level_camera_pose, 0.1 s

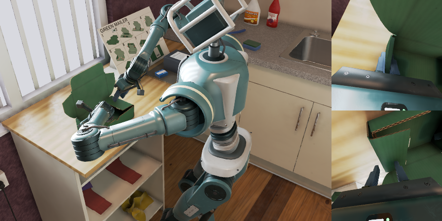R -220 849 1281, -49 85 16, -57 -18 -80, 42. L -354 907 1119, -55 74 39, 58 0 82, 9. Base. Camera 1832, -1 59 81, 100 1 0
R445712570451585516443482420042 L412727530445574539558500582009 B500500500

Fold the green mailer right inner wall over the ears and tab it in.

R443715569449582525442488419042 L411730530444573539558500582009
